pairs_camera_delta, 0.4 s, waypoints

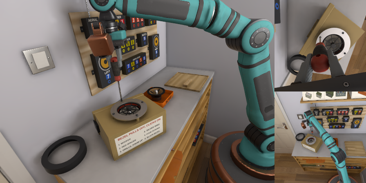R -88 -110 584, 10 88 46, 97 1 -24, 30. Camera 1301, -10 -88 -46

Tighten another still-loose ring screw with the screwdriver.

position x=+1 y=+3 z=+0 rotation rx=+6.7 ry=+54.6 rz=+28.6 grip=-9
